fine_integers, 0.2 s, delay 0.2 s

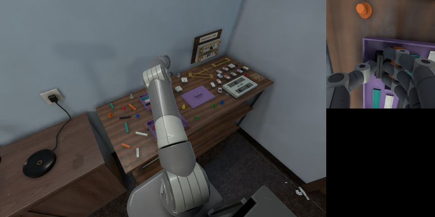R 745 -349 33, 14 0 -99, -99 1 -14, 10, tips 0 -19 176, 30 14 178, 0 14 178, -30 14 178. Base. Camera 5 114 843, 54 -36 -76, -55 -83 0
74487,-34882,3341,-21319,21618,-1537,1040,0,-1948,17556,3034,1372,17818,0,1422,17782,-3034,1358,17809,0,0,0

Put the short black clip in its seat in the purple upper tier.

74466,-34955,4187,-21319,21622,-1540,1536,0,-2143,17551,3034,1755,17821,0,1795,17776,-3034,1738,17812,1,0,-3
